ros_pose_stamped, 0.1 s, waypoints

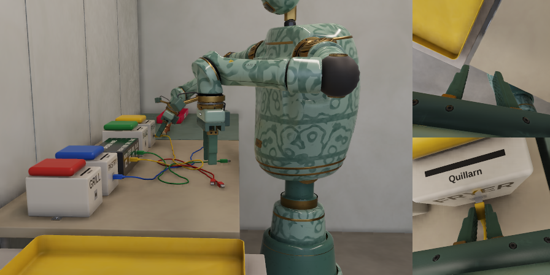R 402 -711 55, 48 -13 -87, -27 -96 -1, 15. L 393 379 184, 1 0 -100, -1 -100 0, 42. Base. Camera 630 1487 443, -20 -96 -18, -98 20 0
right_pose: {position: {x: 0.4025, y: -0.7111, z: 0.0551}, orientation: {x: 0.957, y: -0.135, z: 0.257, w: 0.029}}
right_gripper: {position: 0.0146}
left_pose: {position: {x: 0.3929, y: 0.3788, z: 0.1841}, orientation: {x: 1.000, y: -0.003, z: 0.004, w: 0.001}}
left_gripper: {position: 0.0419}
base: {forward: 0.0000, left: 0.0000, turn_left: 0.000}

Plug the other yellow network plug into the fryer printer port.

right_pose: {position: {x: 0.4195, y: -0.7165, z: 0.0549}, orientation: {x: 0.956, y: -0.135, z: 0.259, w: 0.032}}
right_gripper: {position: 0.0000}
left_pose: {position: {x: 0.3937, y: 0.3780, z: 0.1839}, orientation: {x: 1.000, y: 0.000, z: 0.000, w: 0.000}}
base: {forward: -0.0002, left: 0.0001, turn_left: -0.001}
